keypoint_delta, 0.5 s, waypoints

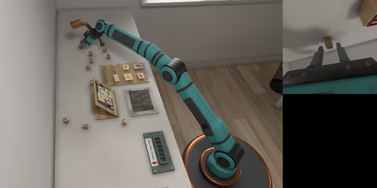R -329 1054 1353, -72 70 6, -8 0 -100, 38. Base. Camera 1907, 6 75 66, 100 -8 0

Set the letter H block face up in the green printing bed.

R500499500497501463503501535 B500500500
